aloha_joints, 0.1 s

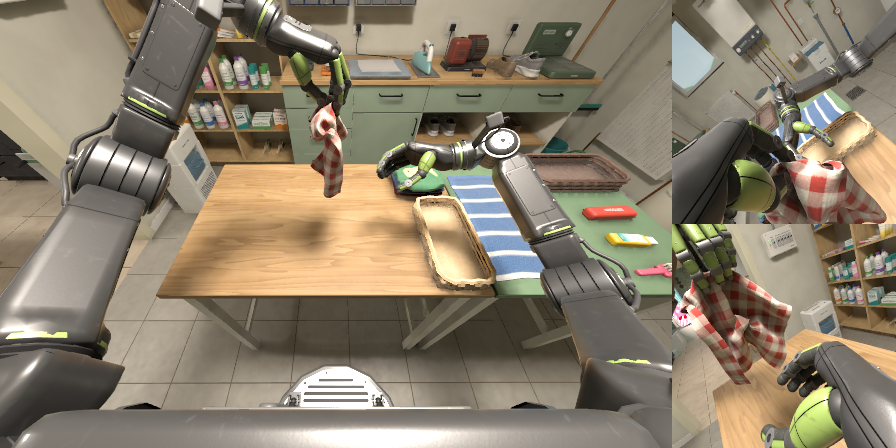R joints 51 38 -32 79 117 -75 4, 508 -126 248, -47 75 -46, 80 59 13, 45, tips 15 17 124, 21 77 125, 4 77 125, -12 78 122, -28 80 109. L joints 89 16 -43 65 103 -91 -37, 524 10 396, 1 -26 -97, 2 97 -26, 0, tips 16 -51 120, 26 -57 126, 4 -55 124, -12 -51 122, -27 -53 109. Torso joints 408. Base. Head 0 50. Camera 101 -1 573, 64 0 -77, 0 -100 0
[1.550, 0.278, -0.753, 1.141, 1.793, -1.594, -0.650, 0.00, 0.016, -0.051, 0.120, 0.026, -0.057, 0.126, 0.004, -0.055, 0.124, -0.012, -0.051, 0.122, -0.027, -0.053, 0.109, 0.897, 0.667, -0.552, 1.378, 2.046, -1.310, 0.070, 0.47, 0.015, 0.017, 0.124, 0.021, 0.077, 0.125, 0.004, 0.077, 0.125, -0.012, 0.078, 0.122, -0.028, 0.080, 0.109, 0.408, 0.000, 0.000, 0.000, -0.001, 0.872]

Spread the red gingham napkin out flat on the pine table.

[1.560, 0.255, -0.747, 1.084, 1.817, -1.635, -0.716, 0.00, 0.019, -0.071, 0.108, 0.020, -0.038, 0.118, 0.004, -0.048, 0.121, -0.012, -0.052, 0.122, -0.027, -0.053, 0.109, 0.887, 0.626, -0.554, 1.333, 2.071, -1.295, 0.115, 0.47, 0.015, 0.016, 0.124, 0.021, 0.077, 0.125, 0.004, 0.077, 0.125, -0.012, 0.078, 0.122, -0.028, 0.080, 0.109, 0.408, 0.000, 0.000, 0.000, -0.001, 0.872]
